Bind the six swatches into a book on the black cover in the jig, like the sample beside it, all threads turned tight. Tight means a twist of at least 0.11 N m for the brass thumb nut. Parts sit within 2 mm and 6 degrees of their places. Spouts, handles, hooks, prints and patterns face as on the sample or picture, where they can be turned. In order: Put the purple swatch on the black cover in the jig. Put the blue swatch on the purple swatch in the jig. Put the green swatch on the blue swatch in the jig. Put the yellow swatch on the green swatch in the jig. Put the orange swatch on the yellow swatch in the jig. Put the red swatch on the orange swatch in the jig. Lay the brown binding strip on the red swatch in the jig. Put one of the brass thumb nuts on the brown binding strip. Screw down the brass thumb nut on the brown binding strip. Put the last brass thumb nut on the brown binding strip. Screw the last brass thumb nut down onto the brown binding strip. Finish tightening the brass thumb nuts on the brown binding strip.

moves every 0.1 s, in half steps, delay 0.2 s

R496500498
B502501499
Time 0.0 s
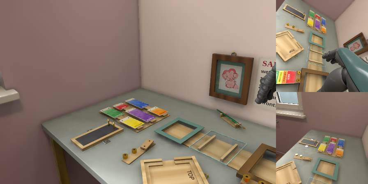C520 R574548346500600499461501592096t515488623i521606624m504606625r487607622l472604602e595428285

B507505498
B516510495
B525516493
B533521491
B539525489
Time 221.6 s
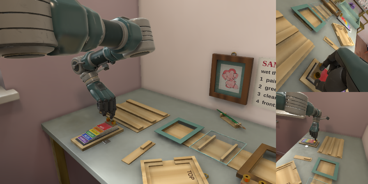C520 R467594444500600500578500438012t515528624i515567626m506543574r490541566l478539559e498515405

R465450494e482452514
R474470494e480470513
hold
hold
hold
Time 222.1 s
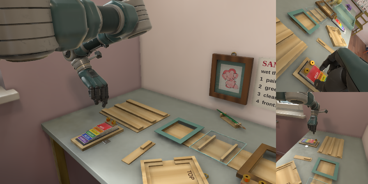C520 R460581443500600500578500438012t515528624i515567626m506543574r490541566l478539559e495503408

R499498497
R499498497500496500500
R510498498500484500500
R522500500501470498500
R530514502503462499500
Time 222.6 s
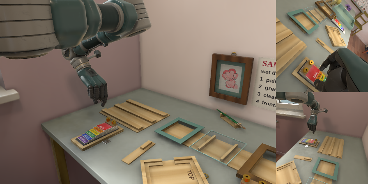C520 R460581443500600500579500438012t515528624i515567626m506543574r490541566l478539559e495502408

R529530501502458501500
R520544501500458500500
R512550499501460498500
R503546499501460498500
R499536497500462500500
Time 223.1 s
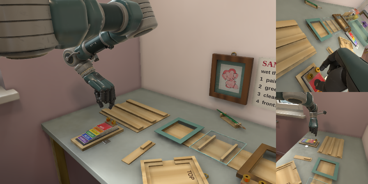C520 R466586443500600500594500466012t515528624i515567626m506543574r490541566l478539559e499502406

R499520497500474500500
hold
hold
hold
hold
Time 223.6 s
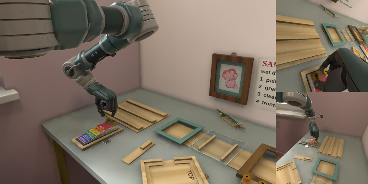C520 R467594443500600499600500491012t515528624i515567626m506543574r490541566l478539559e499505406

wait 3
R499508497
R499518497t500502501i500496500
R497520496t500504501i500494500
R496514498t500504500i500494500
R497506496502500501500t500506500i500493500
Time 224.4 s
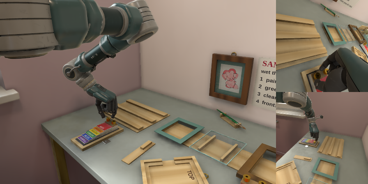C520 R467596443500600500600500490011t515528625i515565626m506543574r490541566l478539559e499506406

R499502497t500506500i500498500
Rt500501499i500497499
Rt501510496i502488496m500500499r500500499
Rt502520492i504478491m500500497r500500497l501501498
R499500497500504500500t503527489i505473488
R499500497500516500500m500500497r500500497l501501497
